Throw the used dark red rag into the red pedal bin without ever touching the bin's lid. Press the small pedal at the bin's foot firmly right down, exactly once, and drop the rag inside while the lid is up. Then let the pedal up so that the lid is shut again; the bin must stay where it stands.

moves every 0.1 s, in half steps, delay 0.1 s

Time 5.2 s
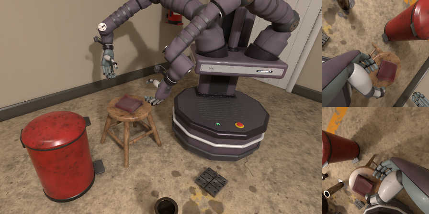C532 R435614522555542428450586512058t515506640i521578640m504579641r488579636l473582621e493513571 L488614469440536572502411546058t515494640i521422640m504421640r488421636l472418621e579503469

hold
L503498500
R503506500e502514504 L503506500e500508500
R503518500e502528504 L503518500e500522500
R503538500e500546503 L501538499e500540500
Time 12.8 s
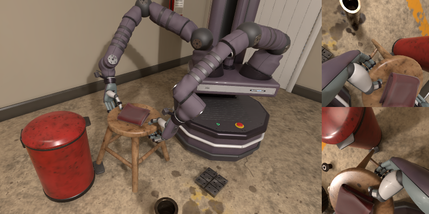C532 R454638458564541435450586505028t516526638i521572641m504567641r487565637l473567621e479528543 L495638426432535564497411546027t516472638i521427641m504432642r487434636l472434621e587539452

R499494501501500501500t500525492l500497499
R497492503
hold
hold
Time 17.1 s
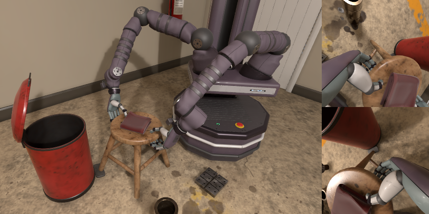C532 R456654461562541433446584502058t514505639i521578640m504578640r488579636l472581621e476540547 L497653429429535562500413550028t517475639i521430640m504435641r487438635l472434621e587546450

R455492537i500503500m500503500
R448488541r500501500
R457482537497496506500
R475476526493490513500
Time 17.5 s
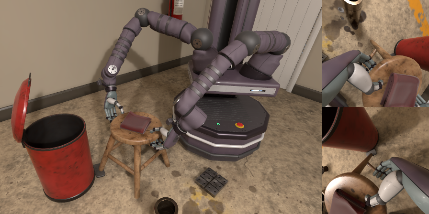C532 R449653466562541433446584502063t515503639i521580640m504581640r488581636l472583621e477542549 L497653429429535562500413549028t517475639i521430640m504435641r487438635l472434621e587546450

R492466517489484523500 Lt493472491r501504499
R502458516485478530500
R510450512484474534500
R515446511486472536500
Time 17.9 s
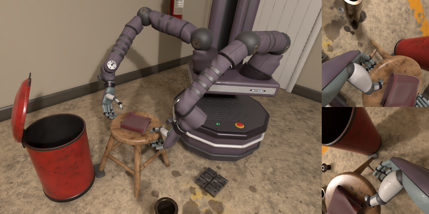C532 R448647470563546437435575490063t515503639i521580640m504581640r488581636l472583621e481540556 L497653429429535562500413549028t517475639i521430640m504435641r488438635l472434621e587546450

R521446506487472537500
R527448501488472536500
R532450495488472536500
R536450490490470534500
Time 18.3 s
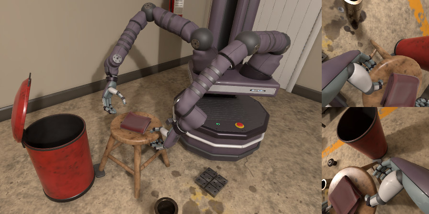C532 R451640470562554443424560474063t515503639i521580640m504581640r488581636l472583621e486534561 L497653429429535562500413549028t517475639i521430640m504435641r488438635l472434621e587546450

R541452486491470536500
R543456483491470536500
R546460477494470536500
R547462473496472537500
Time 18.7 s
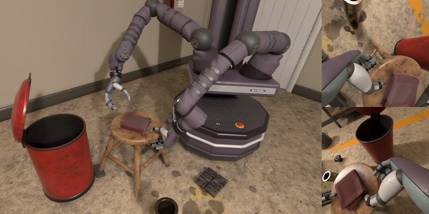C532 R457633468559564451419543459063t515503639i521580640m504581640r488581636l472584621e491528563 L497653429429535562500413549028t517475639i521430640m504435641r488438635l472434621e587546450

R550466470497472538500
R553470464497472538500
R555476461500472538500
R555480456500474538500
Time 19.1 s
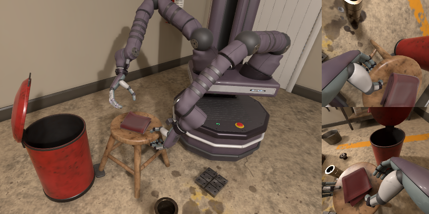C532 R465629464551575458419525446063t515503639i521580640m504581640r488581636l472584621e492516556 L497653429429535562500413549028t517475639i521430640m504435641r488438635l472434621e587546450

R555486453501476540500
R552488450503478541500
R549494447503480544500
R543496445501482545500
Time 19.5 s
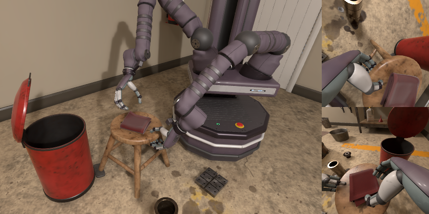C532 R473629456539585465424509436063t515503639i521580640m504581640r488581636l472584621e493500533 L497653429429535562500413549028t517475639i521430640m504435641r488438635l472434621e587546450

R538504445503486547500
R534510447503488547500e489496413
R528514452504490539500e480512440
R521514463504492531500e476520464
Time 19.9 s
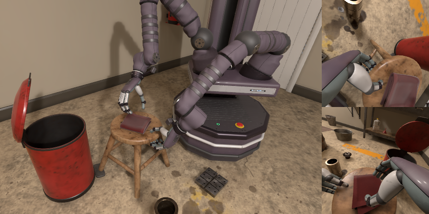C532 R477630447519593468428491431063t515503639i521580640m504581640r488581636l472584621e492497517 L497653429429535562500413549028t517475639i521430640m504435641r488438635l472434621e587546450

R513510477503496520500
hold
hold
hold
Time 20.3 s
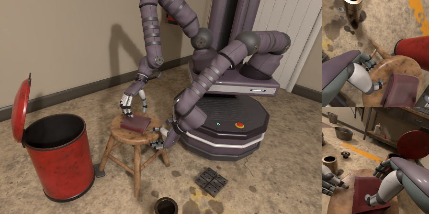C532 R479632445512595470431486429063t515503639i521580640m504581640r488581636l472584621e490499514 L497653429429535562500413549028t517475639i521430640m504435641r488438635l472434621e587546450

hold
hold
R503516500e479524511
R501536499e461548521
R500554500e446572531
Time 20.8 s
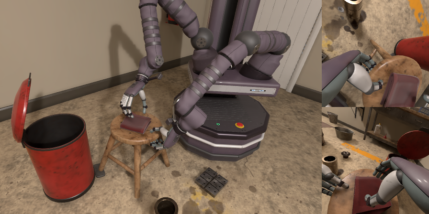C532 R479634444512595470431486429063t515503639i521580640m504581640r488581636l472584621e488501515 L497653429429535562500413549028t517475639i521430640m504435641r488438635l472434621e587546450

R499562499e443584534
R500556500e451576531
R500544500e463562525
R500526500
